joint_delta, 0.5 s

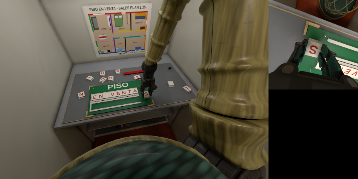R joints 148 11 -7 134 -26 -14 25, 523 -315 76, 0 -1 -100, 20 98 -1, 44. Torso joints 632. Head -25 48. Camera 122 -33 649, 61 -28 -74, -42 -91 0

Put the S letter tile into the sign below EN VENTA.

R497494505505512504512496
